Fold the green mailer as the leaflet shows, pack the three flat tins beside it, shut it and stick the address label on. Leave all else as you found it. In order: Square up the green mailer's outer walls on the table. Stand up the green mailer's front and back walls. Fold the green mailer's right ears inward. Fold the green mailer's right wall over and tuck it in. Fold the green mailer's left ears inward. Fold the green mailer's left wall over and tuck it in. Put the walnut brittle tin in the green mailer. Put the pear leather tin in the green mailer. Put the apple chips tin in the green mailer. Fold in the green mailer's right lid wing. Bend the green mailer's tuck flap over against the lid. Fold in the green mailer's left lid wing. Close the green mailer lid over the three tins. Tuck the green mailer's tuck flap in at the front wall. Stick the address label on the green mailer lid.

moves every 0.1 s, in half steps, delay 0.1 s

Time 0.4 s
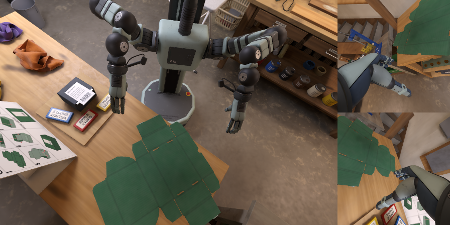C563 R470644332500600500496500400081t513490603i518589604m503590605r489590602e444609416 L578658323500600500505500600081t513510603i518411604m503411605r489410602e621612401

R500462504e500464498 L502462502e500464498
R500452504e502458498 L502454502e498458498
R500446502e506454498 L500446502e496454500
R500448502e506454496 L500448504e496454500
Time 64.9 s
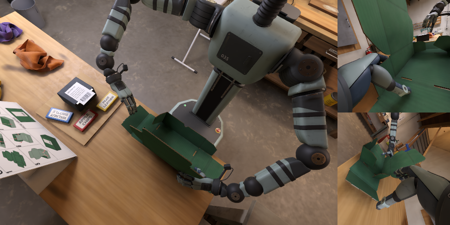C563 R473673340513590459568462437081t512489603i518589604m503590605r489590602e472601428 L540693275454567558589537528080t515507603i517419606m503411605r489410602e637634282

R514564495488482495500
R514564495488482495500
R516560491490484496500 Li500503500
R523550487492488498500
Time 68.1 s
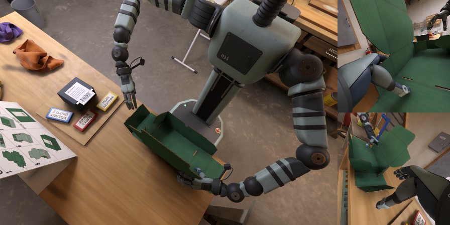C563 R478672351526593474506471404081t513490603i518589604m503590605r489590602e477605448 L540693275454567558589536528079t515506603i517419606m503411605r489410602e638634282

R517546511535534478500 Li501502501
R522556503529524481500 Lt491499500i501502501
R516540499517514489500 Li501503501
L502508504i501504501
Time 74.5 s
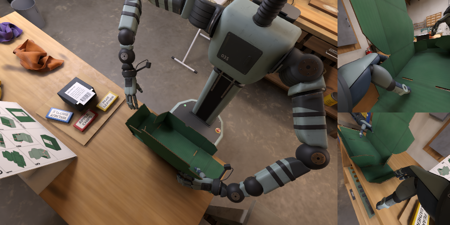C563 R483681355535593487482493402081t513489603i518589604m503589606r490590603e477604447 L540693275454567559589536528078t515506604i517420606m503411605r489410602e637634282

R504506500504502498500
hold
R502498500
Lt489499499
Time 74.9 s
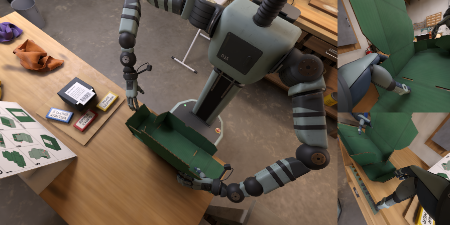C563 R483683355536593489479497402081t513489603i518589604m503590605r490590603e476604444 L540693275454567559589536528078t515506604i518420606m503411605r489410602e637634282

R498496496494494504500t500508501i500494501m500497500r500497500
R491492490483478511500t500512501i500490501m500494500r500493500
R483488485475466517500t500509501i500488501m500490500r500491500 Lt490499499
R481486479471462521500t500507500i500495500m500489500r500490499 Li500501500
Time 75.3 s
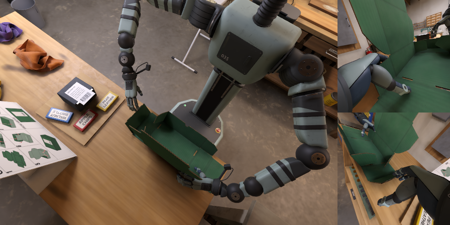C563 R481681352531594484494485401070t513499604i518579605m503584605r490584603e476604444 L540693275454567559589536528078t515506603i518420606m503411605r489410602e637634282

R479486477469464520500t500505500i500495500m500490500r500491500
R479488475469464520500m500496500r500496500
R477488475471462521500t500505500i500498500r500497500e490510469
R477490475471462521500t500501500i500499500m500499500e488512465 Lt491499499
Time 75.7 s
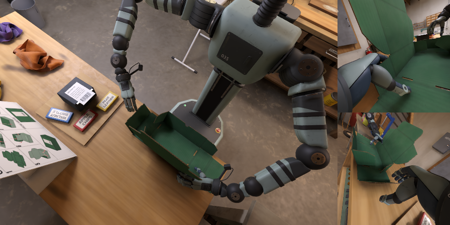C563 R476679347523593470524465409059t513504604i518575605m503576605r490576602e474605439 L540693275454567559589536528079t516506603i517420606m503411605r489410602e637634282

R479492477471462519500e490508459 Li501502500
R485496477471462519500 Li501502501
R497504482473460517500 Li501502501
R511514487473458515500 Li501503501
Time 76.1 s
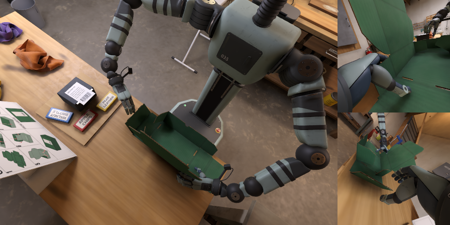C563 R473678342521589459549454426058t513504604i518575605m503575605r490575602e472606433 L540693275454567559589536528079t516506603i517419606m503411605r489410602e637634282

R523526489475460513500
R533540490479464511500
R537550488484472507500
R535554484490484501500 Li500502500
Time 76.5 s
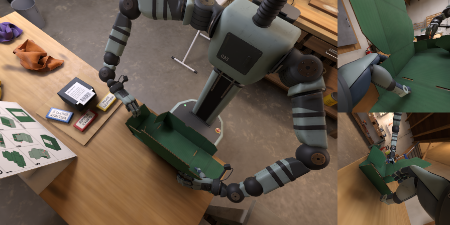C563 R479686339527583450572449454058t513504604i518575605m503575605r490575602e471614420 L540693275454567559589536528079t516507603i518420606m503411605r489410602e638634282

R531546482
R529526479498500498500
R529508479
R531502480
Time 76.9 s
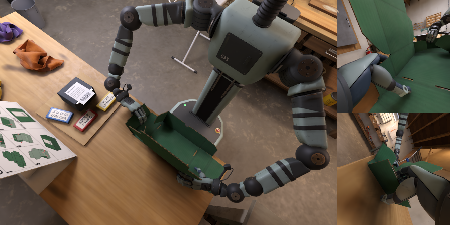C563 R485692334529581449573447457058t513504604i518575605m503575605r490575602e472619415 L540693275454567559589536528079t516507603i517420606m503411605r489410602e638634282

R531498482
R527494483
R523488485
R519480487 Li501503501
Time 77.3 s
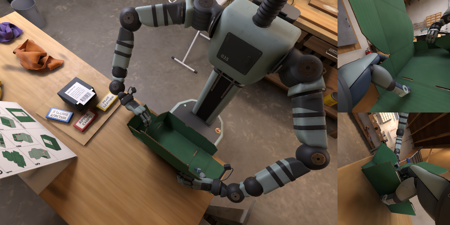C563 R490691331529581449573447456060t513502604i518575605m503575605r490575602e472618413 L540693275454567559589536528079t516507603i517420606m503411605r489410602e638634282

R519468487502500502500t500502501 Lt490498500
R523458485502502504500t500505501e498474506
R529454479504502506500 Lt490498500
R537450474506502506500t500510501
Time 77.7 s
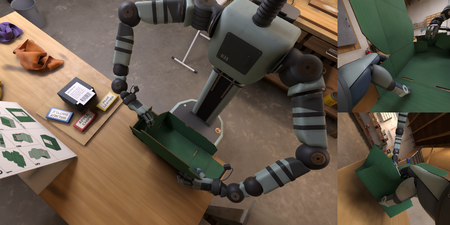C563 R493685329526583450573449455065t513497604i518575605m503575605r490575602e471613414 L540693275454567559589536528079t516507603i517420606m503411605r489410602e637634282

R546452466506502506500t500512501
R554458461504502506500t500514501 Li501502500
R554470463506502506500t500511500 Li501502500
R552478463506502506500t501508500
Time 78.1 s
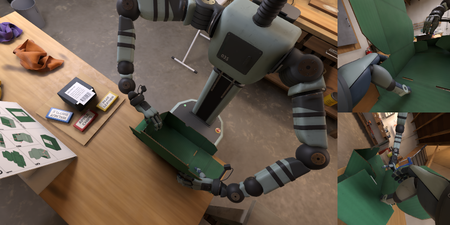C563 R504676321521586454575456451055t512507605i518575605m503575605r490575602e471604410 L540693275454567559589536528078t516506603i517420606m503411605r489410602e637634282

R542486470504502506500t500501500
Rt500496500
R504498498t500494500
R500500502 Lt489499499
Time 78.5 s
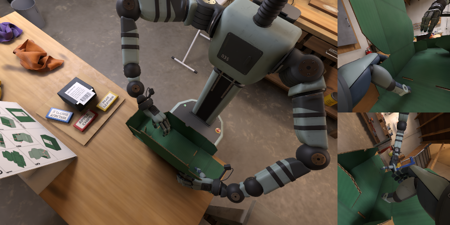C563 R509674317518588456576459449054t512508605i518575605m503575605r490575602e472602406 L540693275454567559589536528078t516506603i517420606m503411605r489410602e637634282

hold
R494494506500498498500t500496500i500502500m500502500r500502500 Li501503501
R473482523496496494500t500493500i500505500m500505500r500506500
R450474542493498490500t500491500i500508500m500509500r500509500
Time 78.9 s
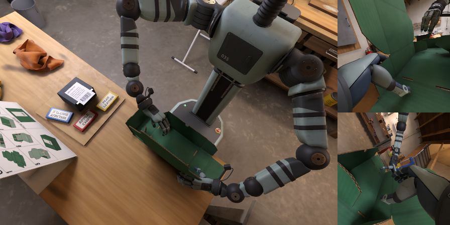C563 R507673318520587455576457451061t512503605i518577605m503576605r490577602e471602409 L540693275454567559589536528079t516506603i518420606m503411605r489410602e637634282

R433478557495500488500t500489499i500509500m500511500r500509500
R429488564499508488500t500490499i500508500m500511500r500510500e498512572
R434494569509526484500i500506499
R440500573519542481500 Li500502500
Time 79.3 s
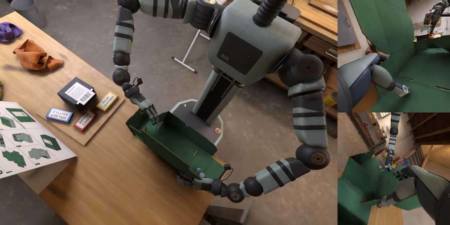C563 R493670331525585453567450445081t512490604i518587605m503589606r490589602e471603425 L540693275454567559589536528079t516507603i518421606m503411605r489410602e637634282

R446500573525550479500
R452500570527552479500 Li500501500
R461502562529550479500
R471504553531548478500
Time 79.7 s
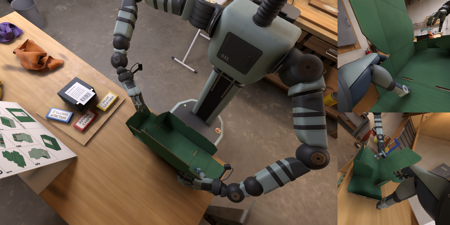C563 R482670346522589461534456417081t512490603i518589604m503590606r490590602e476604444 L540693275454567559589536528079t515507603i517420606m503411605r489410602e637634282

R484508541535546478500
R494514532537544478500
R503524524537542476500
R509536516537538476500
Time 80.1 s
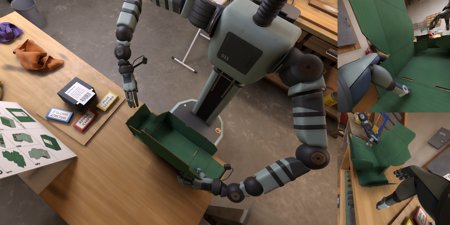C563 R480673354528593477498477403081t512490603i518589604m503590606r490590602e479605451 L540693275454567559589536528079t515507603i517420606m503411605r489410602e637634282

R518550507533530480500
R522552501525522485500
R514532499512512493500
hold
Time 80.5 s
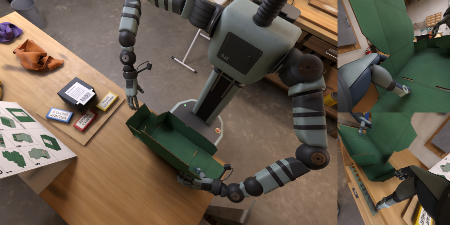C563 R484682355536593489480496402081t512490603i518589604m503590606r490590602e476604446 L540693275454567559589536528079t515507603i517420606m503411605r489410602e637634282

R502500502500500500500 Li501502500
hold
hold
R500498500 Li501502501
hold
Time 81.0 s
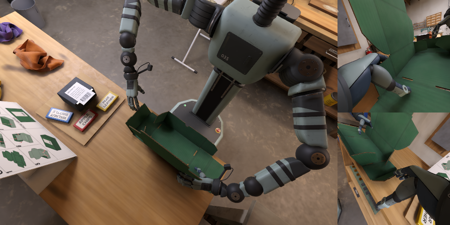C563 R484683355536593489479497402081t512490603i518589604m503590606r490590602e476604445 L540693275454567559589536528079t515507603i517421606m503411605r489410602e637634282

Li501503501
hold
hold
hold
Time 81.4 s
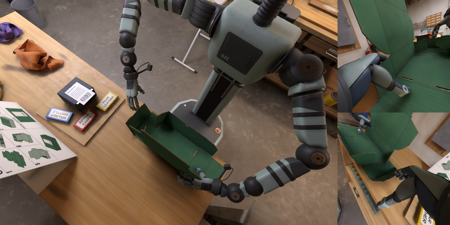C563 R484683355536593489479496402081t512490603i518589604m503590606r490590602e476603445 L540693275454567559589536528079t515507603i518421606m503411605r489410602e637634282

Li501502500
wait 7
Lt489498500
hold
hold
Li501503501
hold
hold
Li500503501
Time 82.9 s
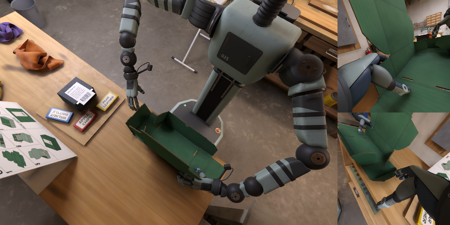C563 R484683355536593489479496402081t512490603i518589604m503590606r490590602e476603445 L540693275454567559589536528078t515506603i518421606m503411605r489410602e637634282

Rt500505501i500499500m500499499
R496496494492488506500t500508501i500496501m500496500r500496500 Li500502500
R489490485479474513500t500511501i500493501m500492500r500493500 Lt489498499
R483486481473464519500t500506500i500491500m500490500r500490500 Li500501500
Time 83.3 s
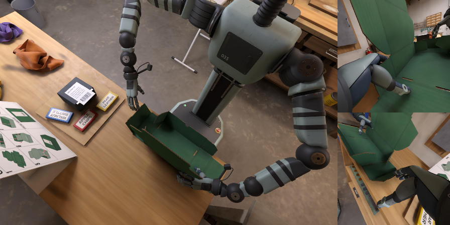C563 R483682355535593488482494402081t512494604i518587605m503588605r490589602e476603445 L540693275454567559589536528078t515506604i517421607m503411605r489410602e637634282

R479486477471462521500t500505500i500489500m500489500r500489500 Li501500500
R477486475469462520500t500505500i500496500m500495500r500495500
R477488473469462520500i500496500m500495500r500495500 Lt490499499
R477490475469462520500t500508500i500496500m500499500
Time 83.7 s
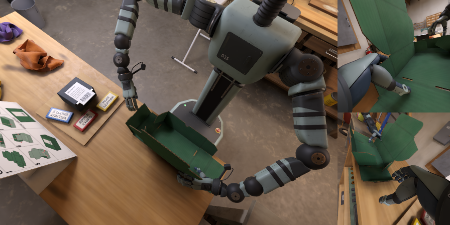C563 R479680349526594476511473404062t513501604i518576605m503577605r490577602e475604441 L540693275454567559589536528078t515506603i517420606m503411605r489410602e637634282

R477490473469462520500t500501500i499500500r499500500e488512463
R481492477469462518500i500499500m500499500r500499500
R489500481469462514500i500501500 Lt490499499i500501500
R501508488467460510500
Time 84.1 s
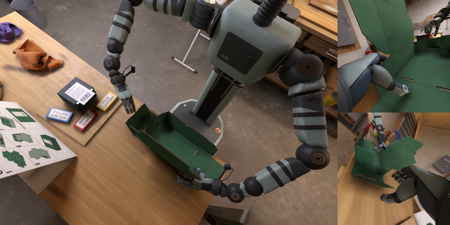C563 R474678344521590462541456420057t513506604i517575605m503576605r489576602e473605434 L540693275454567559589536528079t516507603i517420606m503411605r489410602e637634282

R514518495468460506500m500499500
R526528501466460500500
R534536502466462496500
R536546496470472492500
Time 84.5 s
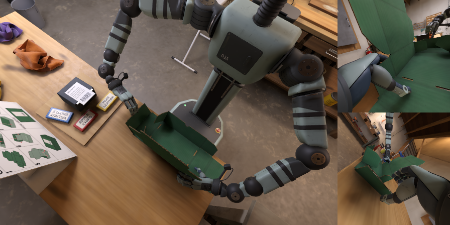C563 R476681342531580448563443448057t513505604i518574605m503575605r490575602e472613425 L540693275454567559589536528079t516507603i517420606m503411605r489410602e637634282

R535552486477484487500 Lt491498500
R535542482487492487500 Li501502501
R533520482494498492500
R531504480
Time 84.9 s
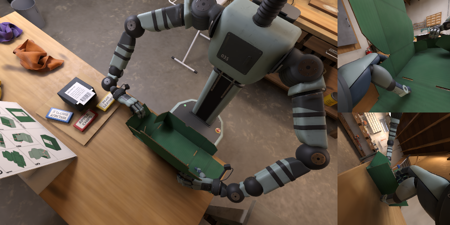C563 R484691338545567441565430469057t513504604i518574605m503574605r490575602e475632417 L540693275454567559589536528079t516507603i517419606m503411605r489410602e637634282

R531502480
R527498481500500500500
R523492487 Lt490499499
R514484491 Li501502500
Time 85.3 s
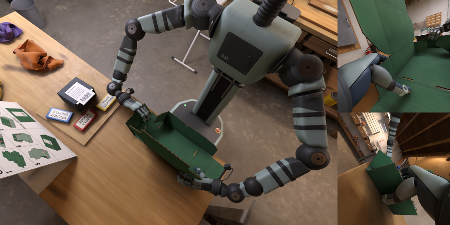C563 R490691334545567441564429469058t512504604i518574605m503574605r490575602e475631415 L540693275454567559589536528079t516506603i518419606m503411605r489410602e637634282

R512480495500500498500 Li501501500
R510478495
R510478495t500504501 Li501500500
R508482496t501505501
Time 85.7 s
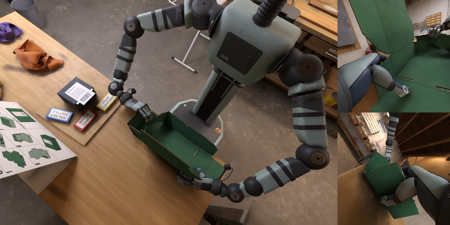C563 R492687333545566441563429469061t512500604i518574605m503574605r490575602e474627416 L540693275454567559589536528079t516507603i518420606m503411605r489410602e637634282

Rt501507501 Li501500500
Rt501508501 Li500501500
Rt501509500
Rt501509500 Li500501500
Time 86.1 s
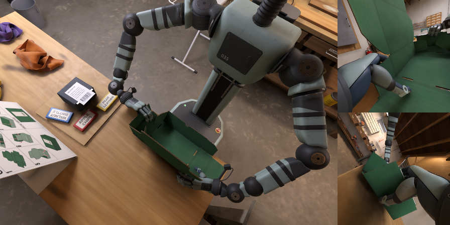C563 R492685333545567441563429469061t512501604i518574605m503574605r490575602e474626416 L540693275454567559589536528079t516507603i517419606m503411605r489410602e637634282

Rt501509500
Rt501509500
hold
Li501502501
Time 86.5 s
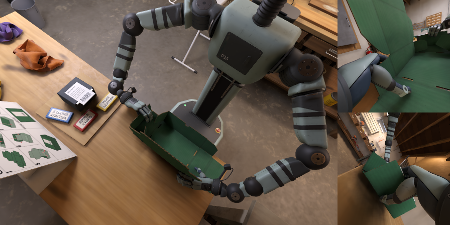C563 R492685333545567441563429469059t513503604i518574605m503574605r490575602e474626416 L540693275454567559589536528079t516507603i517419606m503411605r489410602e637634282

Lt490498500
Li501503501
Rt501508501
hold
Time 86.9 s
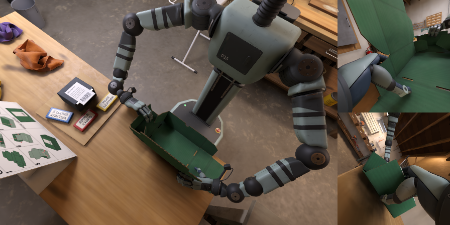C563 R492685333545567441563429469058t513504604i518574605m503574605r490575602e474626416 L540693275454567559589536528080t516507603i517419606m503411605r489410602e637634282

hold
Li501502500
Rt500507500
Lt489498499
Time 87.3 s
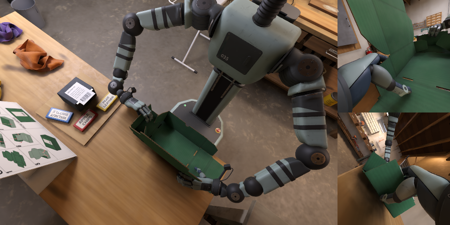C563 R492685333545567441563429469057t513505605i518574605m503574605r490575602e474626416 L540693275454567559589536528079t516507603i517420606m503411605r489410602e637634282

hold
hold
Li502502501
hold
Li502503501
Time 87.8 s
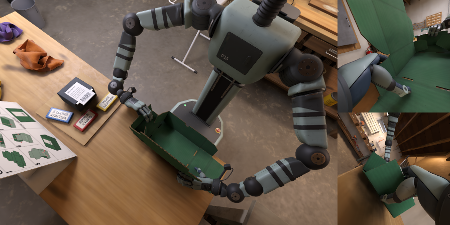C563 R492685333545567441563429469057t513505605i518574605m503574605r490575602e474626416 L540693275454567559589536528080t516507603i517419606m503411605r489410602e637634282

hold
Rt500506500
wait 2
R512488491500500502500t500504500i500502500m500502500r500502500
R519478485502500504500t500500501i500505500m500505500r500505500 L502512506i501502500
R523472479504502506500t500497501i500508500m500509500r500509500
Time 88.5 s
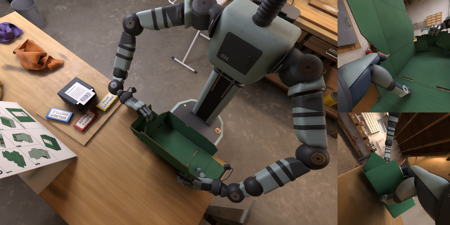C563 R492685333545567441564430468059t513503604i518575605m503575605r490575602e473625416 L540693275454567559589536529080t516507603i518420606m503411605r489410602e637634282

R525472477506502508500t500495501i500509500m500511500r500511500
R527472475508502508500t499495500i500510499m500511500r500510500e494466496
R529472473507502510500r500507500 Li501503501
R532474470509504512500t497505501
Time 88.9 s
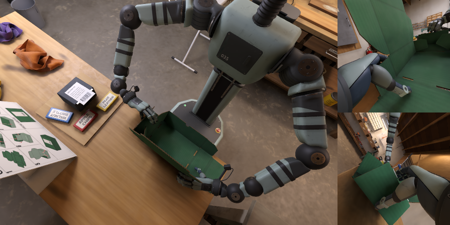C563 R497679329539573444567436463081t515484601i518587605m503588606r490588602e471615416 L540694275454567559589536529079t517507603i517419606m503411605r489410602e637634282

R536474468511504515500t496509503 Li501504501
R538478468511504515500t498510503 Lt488498500
R538482468511504515500t499509503
R535488472511504515500
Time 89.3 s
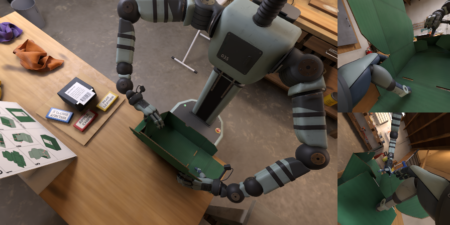C563 R503675322529581449572447456081t511488602i518589604m503590605r490590602e471607412 L540693275454567559589536528079t516507603i517420606m503411605r489410602e637634282

R533490472511504515500
R535492472509504512500t501501500
R533494476508502508500t501497499 Lt488498499
R521496485t501496499
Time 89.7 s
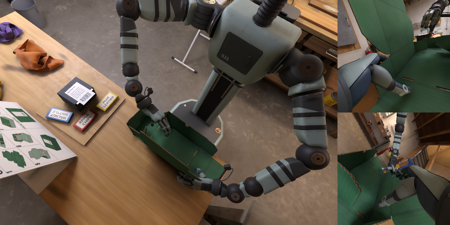C563 R509673317520587455575457451081t511494605i518589604m503590605r490590602e472602406 L540693275454567559589536528079t516507603i517420606m503411605r489410602e637634282

Rt501496499
hold
hold
hold
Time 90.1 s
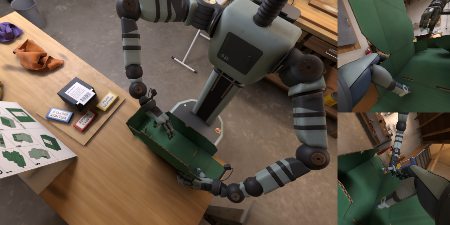C563 R512673315519588456576459450081t513490603i518589604m503590605r490590602e472601404 L540693275454567559589536528079t516507603i517420606m503411605r489410602e637634282

hold
hold
hold
hold
hold
hold
Lt489498499
hold
hold
Lt489498500
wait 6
Li500502500
hold
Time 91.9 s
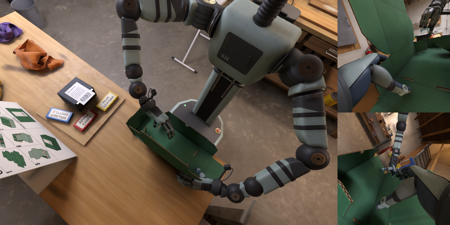C563 R512673315519588456576459450081t513490603i518589604m503590605r490590602e472601404 L540693275454567559589536528079t516507603i518420606m503411605r489410602e637634282

hold
Lt488498499
hold
hold
Li501503501
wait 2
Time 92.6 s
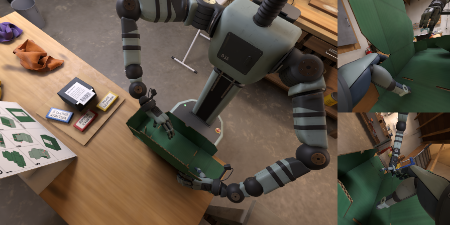C563 R512673315519588456576459450081t513490603i518589604m503590605r490590602e472601404 L540693275454567559589536528079t516507603i517420606m503411605r489410602e637634282

hold
Lt489498499
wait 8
Li500502500
hold
hold
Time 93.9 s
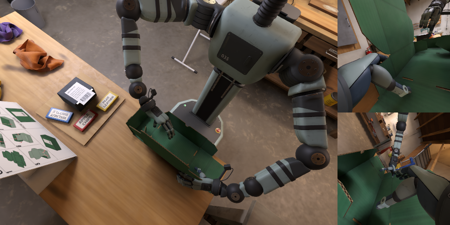C563 R512673315519588456576459450081t513490603i518589604m503590605r490590602e472601404 L540693275454567559589536528079t516507603i518420606m503411605r489410602e637634282

hold
hold
Li500503501
hold
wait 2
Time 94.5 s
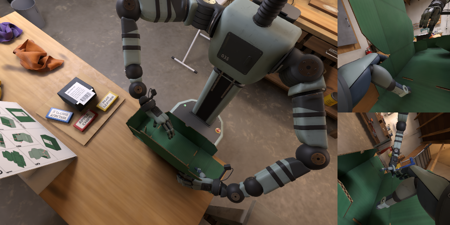C563 R512673315519588456576459450081t513490603i518589604m503590605r490590602e472601404 L540693275454567559589536528079t516507603i517420606m503411605r489410602e637634282

hold
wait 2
R496500506t500503501
R473500525t500508501i500497501m500496500r500496500 Li501502500
R448498545t500511501i500493501m500493500r500493500e494498548
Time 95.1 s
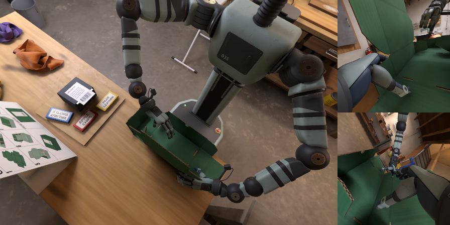C563 R511673316519588456576459450081t513491604i518589604m503590605r490590602e472601404 L540693275454567559589536528079t516507603i517420606m503411605r489410602e637634282

R433500559t500512501i500490501m500490500r500490500e493504558
R429504562500500498500t500511500i500489500m500489500r500489500
R437506553500498496500t500511500i500490500m500488500r500489500
R448508541498498496500t500510500i500489500m500488500r500489500
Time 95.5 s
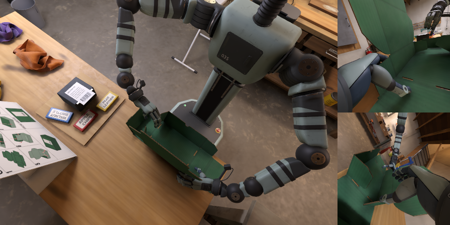C563 R496673329520587456576457450057t513506605i518575605m503576605r490576603e471601418 L540693275454567559589536528079t516507603i517420606m503411605r489410602e637634282

R456508534498498496500t500511500i500489500m500489500r500489500
R458510536498496496500t500510500i500489500m500489500r500489500
R456510536498496494500t500503500i500490500r500489500 Li501503501
R456510534t500503500i500495500m500495500r500495500
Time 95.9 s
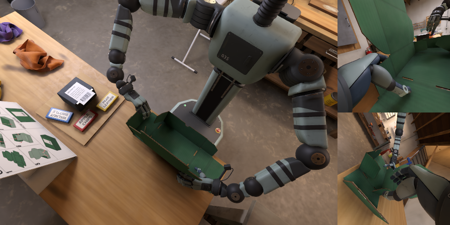C563 R486675336524586455575454453033t513517605i518562606m503563605r490563603e471603422 L540694275454567559589536528079t516507603i517420606m503411605r489410602e637634282

R458510534500498496500t500500499i500499500m500499500r500496500
R462510532498498496500t500512498i500494499m500497499 Lt488498500i500503501
R479520519498498496500t500501500i500498500m500498500
R498530504t500504499i500496499
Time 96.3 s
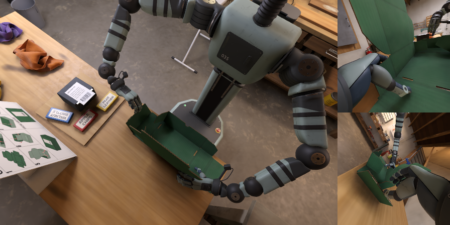C563 R479677342527585454574452454025t513522604i518558605m503561605r490560603e471605424 L540693275454567559589536528079t516507603i517421607m503411605r489410602e637634282

R510532493t500497500i500502500m500499500 Li500502500
R515530489t500498500 Li501501500
R517532489 Li501500500
R517532489 Li501501500
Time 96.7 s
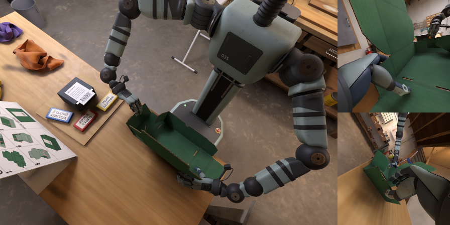C563 R481685340528585454574451454026t513520604i518559605m503559605r490559603e471611420 L540693275454567559589536528078t515507603i517421606m503411605r489410602e637634282

R515532489
R515530489 Li500501500
R517532489
R516530491
